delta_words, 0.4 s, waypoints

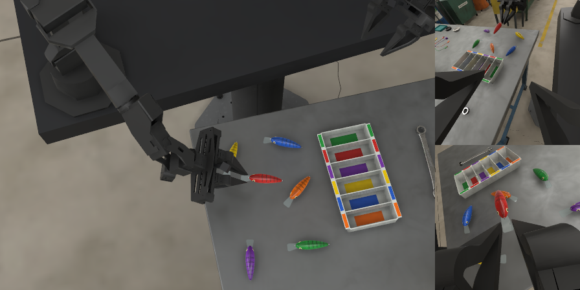R -17 1145 413, 71 70 -6, -11 3 -99, 15. L 269 1056 671, -58 59 -56, -42 37 83, 66. Camera 1223, -5 92 39, 100 6 0

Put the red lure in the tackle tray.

R right 137 up 1 away 56 tipaway 4 ccw 12 tipleft 10 close 2 L right 0 tipaway 0
